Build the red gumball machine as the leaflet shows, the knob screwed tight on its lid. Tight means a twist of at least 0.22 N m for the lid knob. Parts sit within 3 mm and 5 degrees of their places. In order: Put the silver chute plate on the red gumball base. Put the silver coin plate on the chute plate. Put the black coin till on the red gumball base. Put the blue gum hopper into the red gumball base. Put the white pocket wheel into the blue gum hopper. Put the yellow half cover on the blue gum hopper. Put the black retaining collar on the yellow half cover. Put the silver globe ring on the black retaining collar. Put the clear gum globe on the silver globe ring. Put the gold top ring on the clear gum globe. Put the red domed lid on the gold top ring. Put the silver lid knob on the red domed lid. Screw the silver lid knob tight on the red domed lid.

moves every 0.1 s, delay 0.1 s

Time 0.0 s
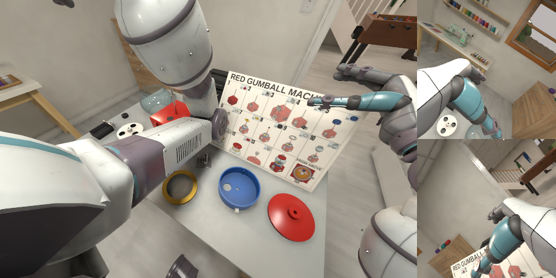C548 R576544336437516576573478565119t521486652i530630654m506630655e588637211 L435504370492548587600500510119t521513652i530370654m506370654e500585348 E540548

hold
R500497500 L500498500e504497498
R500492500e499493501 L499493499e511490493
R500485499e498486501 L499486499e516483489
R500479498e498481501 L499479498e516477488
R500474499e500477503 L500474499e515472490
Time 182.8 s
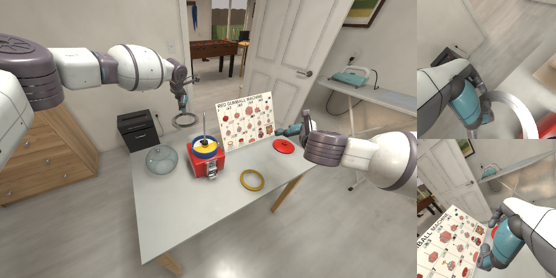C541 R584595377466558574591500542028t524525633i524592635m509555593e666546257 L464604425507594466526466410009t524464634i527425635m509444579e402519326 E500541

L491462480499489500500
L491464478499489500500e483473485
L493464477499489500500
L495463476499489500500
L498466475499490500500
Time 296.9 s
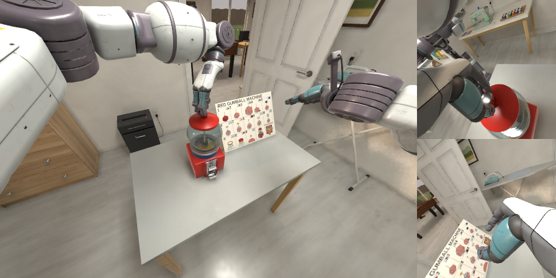C541 R584560378465558574591500542027t521525653i522592655m509554593e666543255 L496571381500600499533501594030t522469653i533418655m509419654e430508331 E500541

Lt500504501i500496500m500496501
Lt500502500m500497500
L500500500501495500500t500501500m500497500e497498499
L500500500501476500500m500498500e488499498
L499500501500456499500t499500500i500499500e473501495
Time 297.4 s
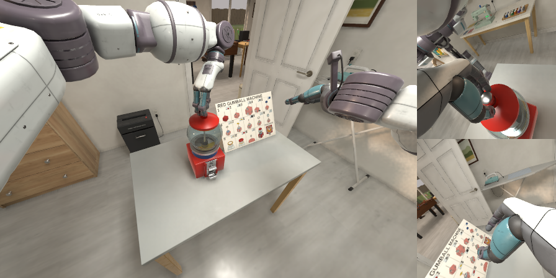C541 R584560378465557574591500542027t521525653i522592655m509554593e666543255 L496571381499600501519499598037t522471653i533414654m509414654e428507331 E500541

L498500501500447499500e462500492
L497500501500446499500t499498500i500502500m500501500
L499499500500446498500t500495500i500504500m500504500
L499499499499451498500t500495500i500504500
L499498499499472498500t500495500i500505500m500504500e467508490
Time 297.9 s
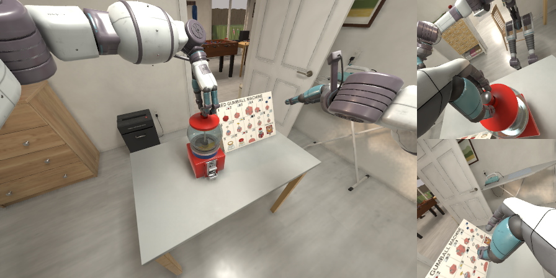C542 R584560378465558574591500542027t521525653i522592655m509554593e666543255 L496572381498600500430499572031t522468653i534416654m509416654e405507324 E500541

L500499499500495498500t500496500i500505500m500504500
L502502500500511499500t500501500i500501500m500499500e506516507
L502501501500517499500t501488497i499504499m500504499
L501501501500512500500t502476493i499509497m499509496
Lt503468489i498514495m499514494
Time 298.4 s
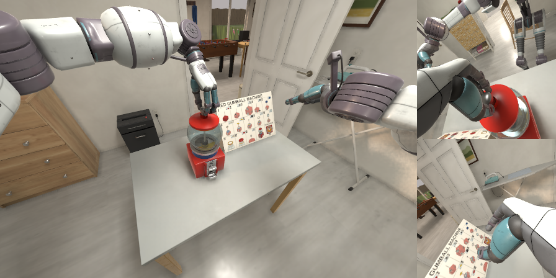C542 R584560378465558574591500542027t521525653i522592655m509554593e666543255 L495571381500600500438500578026t523465653i534419655m509420654e406513326 E500541

Lt502470490m499512495
Lt502470489i498516495m500512495
Lt501479494i499511497m500509497
Lt500494498i500503499m500502499
Lt500501500i500499500m500499500
